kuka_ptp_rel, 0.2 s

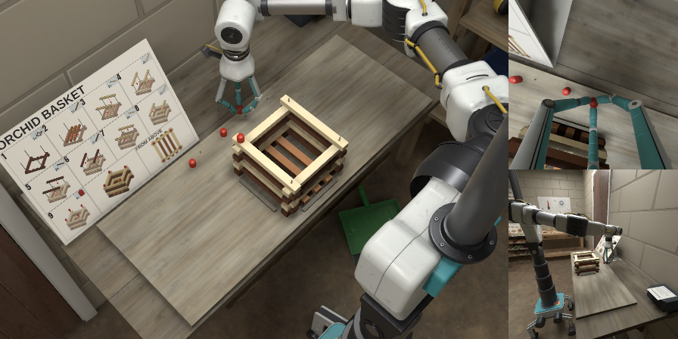R joints 78 37 -90 70 -97 80 -46, 617 -183 64, 0 0 -100, -18 -98 0, 12, tips 0 -11 199, 11 7 200, -12 7 200. Torso joints 458. Base. Camera -75 430 1264, 38 -36 -85, -70 -71 -1

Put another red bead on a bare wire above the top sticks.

PTP_REL {A1 3.95, A2 4.06, A3 -0.78, A4 6.76, A5 2.21, A6 2.67, A7 2.50}
GRIP(0.0)
